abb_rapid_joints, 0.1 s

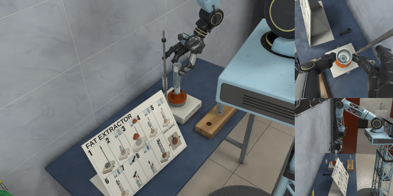R joints 24 63 -21 118 89 54 -89, 526 -221 264, 32 48 -82, 83 -55 0, 36, tips 0 -31 175, 30 94 177, 0 29 178, -30 95 176. Torso joints 834. Camera -6 755 1033, 46 -61 -65, -83 -55 -7
MoveAbsJ [24.0,62.8,-21.1,117.7,89.0,53.9,-88.9], vmax, fine, tool0;
g_MoveTo 36.3;
Set_thumb [0.0,-30.8,175.5];
Set_index [30.3,94.4,176.7];
Set_middle [0.0,28.8,177.5];
Set_ring [-30.3,94.5,175.8];
Set_torso [833.5];

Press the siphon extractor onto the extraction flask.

MoveAbsJ [23.6,62.9,-21.5,117.7,89.1,54.3,-88.7], vmax, fine, tool0;
g_MoveTo 55.2;
Set_thumb [0.0,-41.8,175.5];
Set_index [30.3,111.4,167.7];
Set_middle [0.0,40.8,177.5];
Set_ring [-30.3,110.5,166.8];
Set_torso [834.7];
